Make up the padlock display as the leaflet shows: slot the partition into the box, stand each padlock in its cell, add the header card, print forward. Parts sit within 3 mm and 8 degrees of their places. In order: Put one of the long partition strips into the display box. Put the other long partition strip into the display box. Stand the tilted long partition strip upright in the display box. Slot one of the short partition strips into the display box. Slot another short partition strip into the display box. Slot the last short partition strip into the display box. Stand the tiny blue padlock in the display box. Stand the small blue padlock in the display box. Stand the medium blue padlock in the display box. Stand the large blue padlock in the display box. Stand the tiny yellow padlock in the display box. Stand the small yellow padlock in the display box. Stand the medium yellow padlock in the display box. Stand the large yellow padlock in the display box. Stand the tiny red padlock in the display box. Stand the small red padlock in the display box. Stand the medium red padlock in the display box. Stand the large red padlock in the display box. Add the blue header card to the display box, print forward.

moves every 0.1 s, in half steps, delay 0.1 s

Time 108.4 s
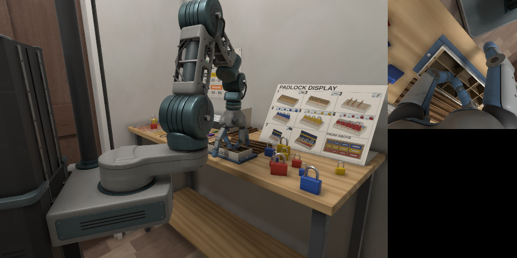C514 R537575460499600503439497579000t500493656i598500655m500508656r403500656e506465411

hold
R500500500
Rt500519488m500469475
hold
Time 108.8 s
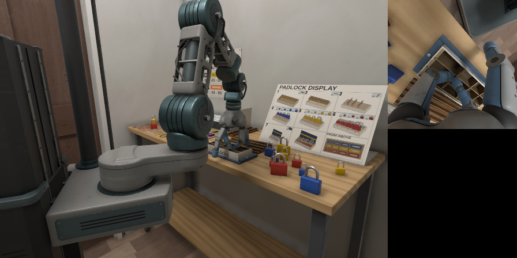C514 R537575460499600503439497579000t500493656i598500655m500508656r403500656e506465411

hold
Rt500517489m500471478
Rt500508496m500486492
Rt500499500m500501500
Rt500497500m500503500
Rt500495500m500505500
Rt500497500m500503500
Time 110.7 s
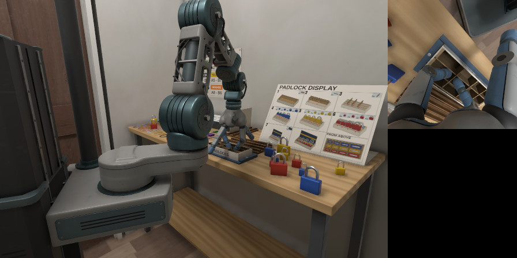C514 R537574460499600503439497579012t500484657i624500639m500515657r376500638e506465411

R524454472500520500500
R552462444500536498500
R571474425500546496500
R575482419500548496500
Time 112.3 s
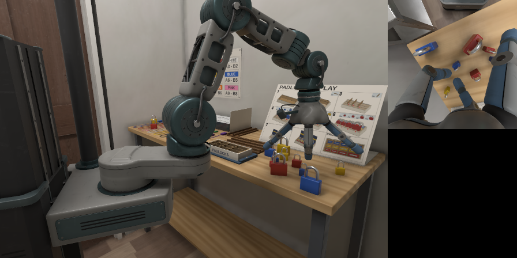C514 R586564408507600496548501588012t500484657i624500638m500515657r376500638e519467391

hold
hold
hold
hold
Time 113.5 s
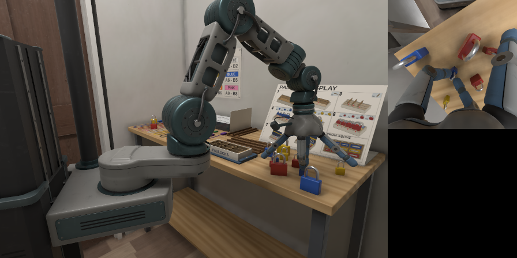C514 R584573410507600495556500583012t500484657i624500638m500515657r376500638e522468394

hold
hold
Rt500504500m500495500
hold
Rt500504500m500495500
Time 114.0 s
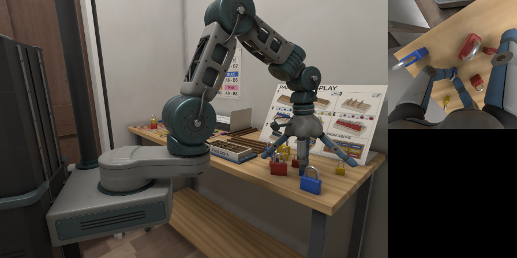C514 R584573410507600495556500583008t500486657i624500638m500513658r376500638e522468394

Rt500504500m500495500
Rt500504500m500495500
Rt500505500
Rt500501499m500497498
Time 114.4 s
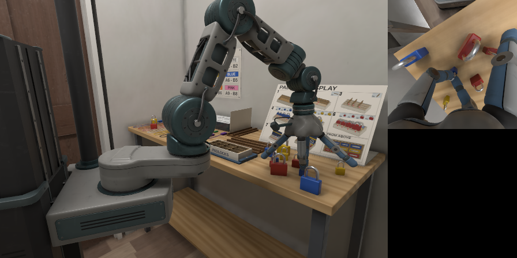C514 R584573410507600495556500583000t500491658i624500638m500508658r376500638e522468394

Rt500504497i498500502m500492495r502500502
Rt500506496i494500505m500488493r506500506
Ri493500506r507500506
Ri493500506r508500506
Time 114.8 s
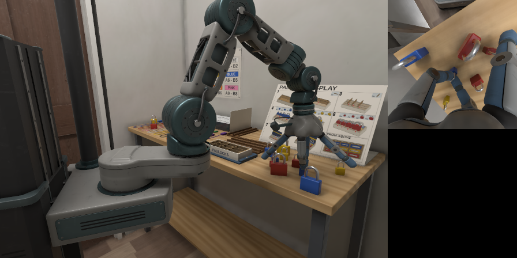C514 R584573410507600495556500583000t500492657i620500641m500506657r379500641e522468394

R500496500t500506496i493500505m500490494r507500506
R498478500i493500505r507500505
R496454504t500507497i493500505m500489494r507500505
R487434517t500507497i493500505r506500504
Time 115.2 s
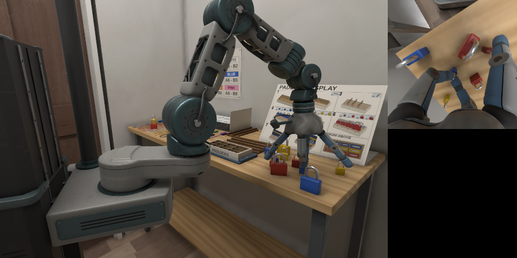C514 R584570410507600495556500583000t500492656i612500648m500506657r388500648e521468394

R474430534i493500505m500488493r506500504
R456452557500500500500t500508495i495500503m500486491r505500503
R441480576i499500500
R434494585i502500499
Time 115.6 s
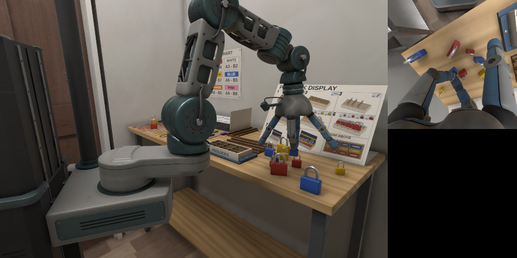C514 R577558419508600495556500583000t500493656i605500653m500506657r395500652e513465395

R434496585i499500500r502500501
R436496585500506500500
R436496585500512500500
R434496585500512502500t500507496i496500502r502500501
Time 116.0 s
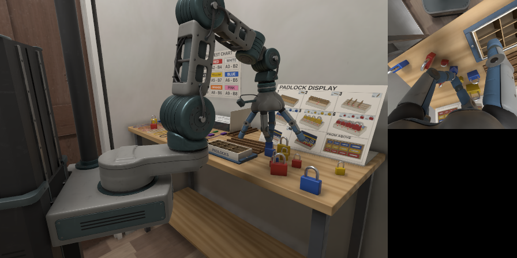C514 R563557437508600495558500581000t500493656i604500653m500506657r397500653e505463401

R434496585500512502500i495500502m500486492r502500501
R434496585502514502500
R434496585502514500500i496500502r502500501
R433496583500512500500
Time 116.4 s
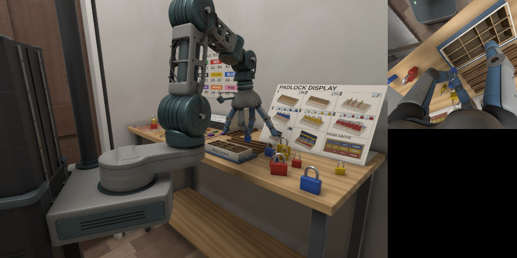C514 R549556455507600494566500575000t500493656i599500655m500506657r398500654e500463409

R434496585500512502500
R436496585500514502500
R437498582502514500500
R441508574502512500500
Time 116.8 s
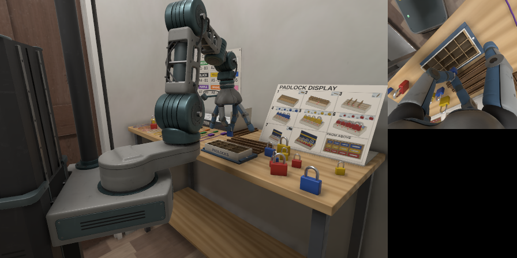C514 R535556473506600493574500568000t500493656i598500656m500506657r399500655e497463419

R452520561500510500500
R472532536500508500500
R491536513
R500524500502502502500
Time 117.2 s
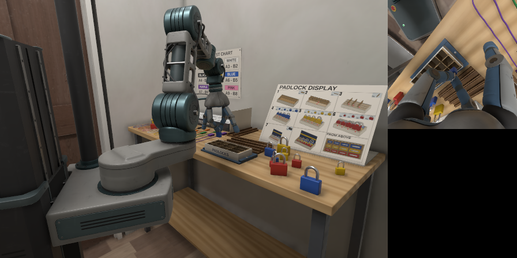C514 R526561484506600493578500562000t500493656i598500656m500506657r399500655e494465429

hold
R500500500
hold
hold
R500504500502498500500
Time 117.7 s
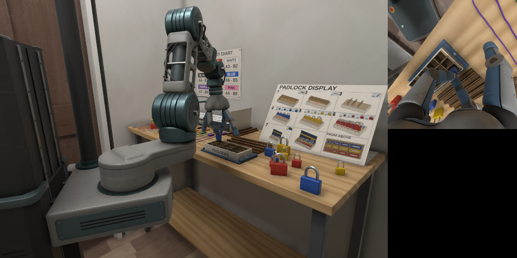C514 R526563484505600493579500562000t500493656i598500656m500506657r399500655e495465430

R500510500502496498500
R500516498
R500522500500498500500
R500524500
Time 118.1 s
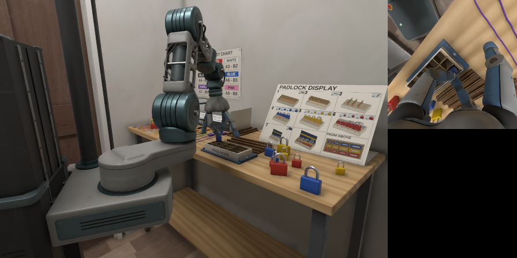C514 R526565484506600494577499563000t500493656i598500656m500506657r399500655e495465431

R502524500
R500516498
R500510500
R500504500
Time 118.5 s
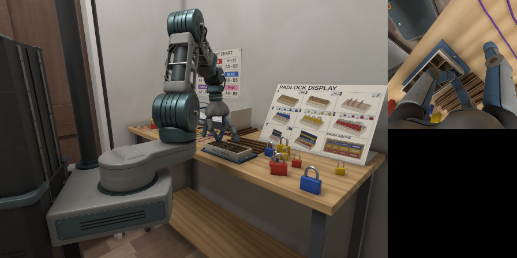C514 R526569484506600494577499564000t500493656i598500656m500506657r399500655e496466433

hold
hold
Rt500505497m500489493r501500500
Rt500502499m500496498
Rt500499500m500501500r499500500
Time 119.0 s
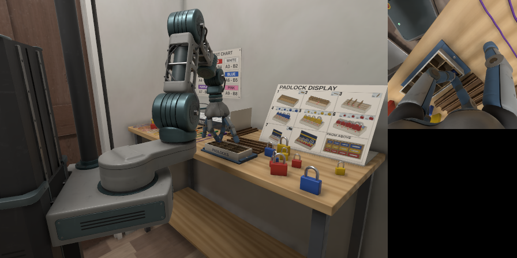C514 R526570484506600494577499564000t500493656i598500656m500506657r400500655e496466433

Rt500497500m500504500r499500500
Rt500495500m500505500
Rt500493500i513500493m500508500r489500493
Rt500494501i517500490r487500492
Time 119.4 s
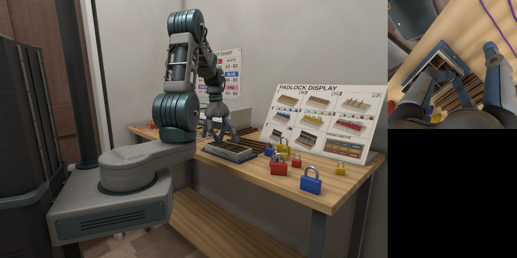C514 R526570484506600494577499564002t500489656i598500656m500510657r399500655e496466433

Rt500498501i520500487r486500491
Rr488500491
Ri510500492r491500493
Ri506500494r493500494
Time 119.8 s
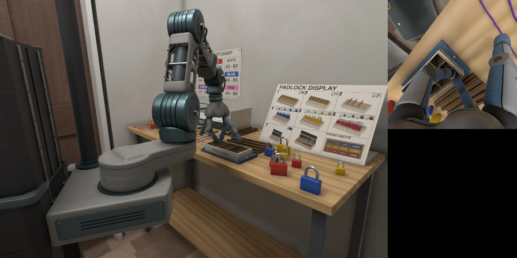C514 R526570484506600494577499564012t500484657i615500645m500515657r386500647e496466433

Ri504500496r495500495
hold
Ri502500499
R500494500
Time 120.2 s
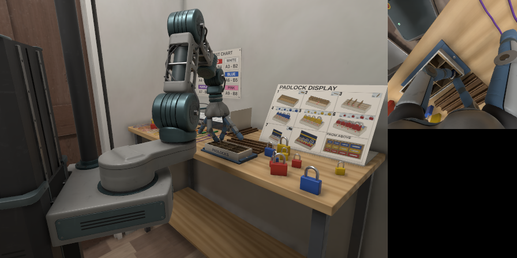C514 R526570484506600494577499564012t500485657i623500639m500516657r377500639e496466433

R500486498r499500499
R502472496500502500500
R509460489500504500500
R532466464500508500500
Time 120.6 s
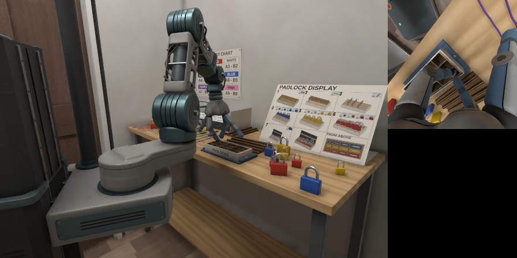C514 R526567484506600494577499563012t500485657i624500638m500516657r376500638e496466431

R554478438500512500500
R567490425500514500500
R569494423500516500500
R569496421498516502500
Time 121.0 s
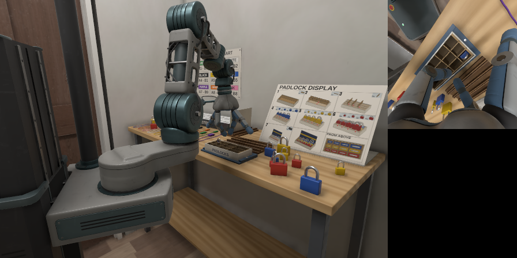C514 R536562473506600494582498557012t500485657i624500638m500516657r376500638e498464423

R569496419498516502500
R569496421498516500500
R569494421500516498500
R569496421500516500500
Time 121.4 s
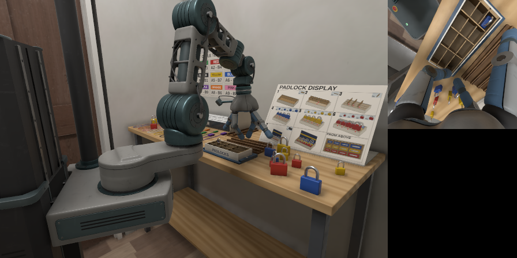C514 R551561456504600493588500547012t500485657i624500638m500516657r376500638e503464415

R569496421498516500500
R565498427498514500500
R556500436500514500500
R539510453500510498500
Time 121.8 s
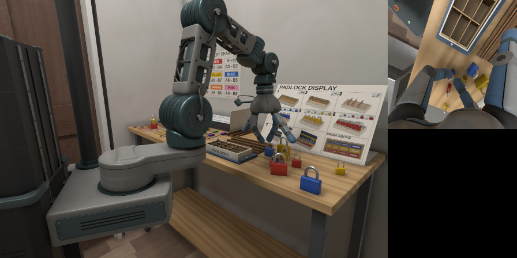C514 R565560440503600492593500537012t500485657i624500638m500516657r376500638e509465409

R522518474500506498500
R509516491
hold
hold
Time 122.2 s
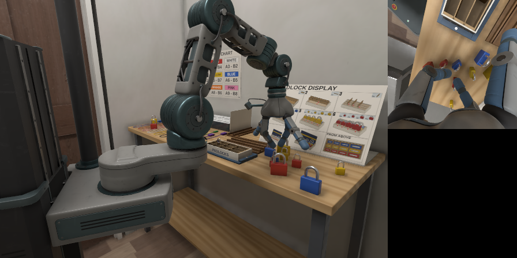C514 R571563433503600492595500532012t500485657i624500638m500516657r376500638e513465407

hold
R499512514498488500500
R500526522498480500500
R499538518498484500500
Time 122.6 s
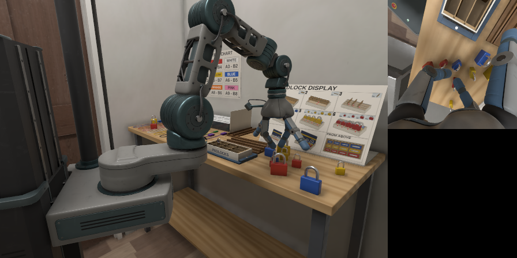C514 R571564434503600492594500535012t500485657i624500638m500516657r376500638e513466408

R498540506
R500528500
R500514500
R500504500
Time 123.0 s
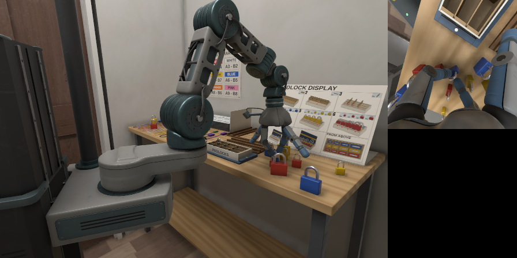C514 R571571436503600491591501541012t500485657i624500638m500516657r376500638e517467411

hold
hold
Rt500505500m500495500
hold
Rt500505500
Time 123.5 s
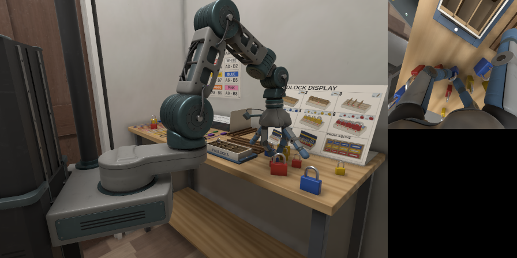C514 R571572436504600491591500541011t500486657i624500638m500515657r376500638e517468411

Rt500505500m500495500
Rt500505500m500495500
Rm500495500
Rt500502499m500497498
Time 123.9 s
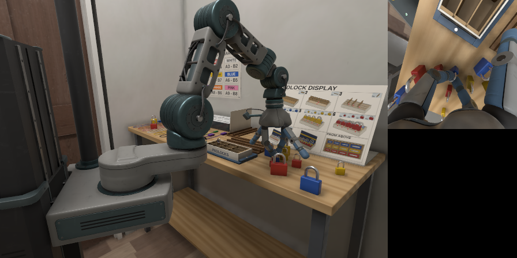C514 R571572436504600491591500541000t500492658i624500638m500509658r376500638e517468411

Rt500504497i497500503m500492495r503500502
Rt500506495i493500506m500490493r507500506
Rt500506496i493500506
R500500500t500507496i493500506m500489494r507500505
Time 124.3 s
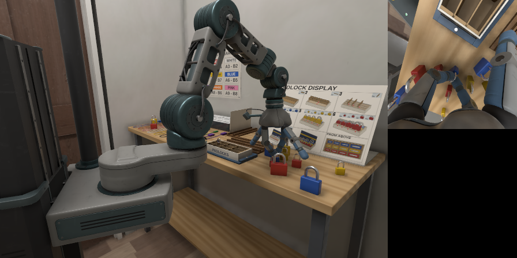C514 R571572436504600491591500541000t500493657i620500642m500508657r380500642e517468411

R498488500t500505498i493500505m500494497r507500505
R498464502500498500500i493500505r507500505
R487444515500494500500r507500505
R466434534500492500500i495500503r507500505e463486490
